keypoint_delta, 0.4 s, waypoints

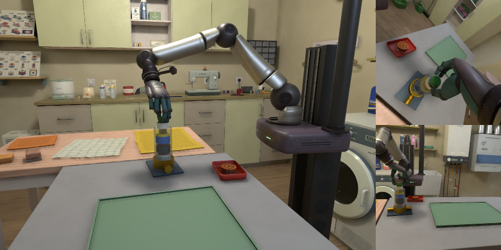R -95 170 866, -1 100 0, 47 0 -88, 38, tips 15 20 124, 24 73 125, 6 74 125, -10 40 66, -21 39 59. Base. Camera 1187, 0 22 97, 100 0 0

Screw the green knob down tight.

R499502500468500464536500541t500500500m500500500r500500500l500500500 B500500500
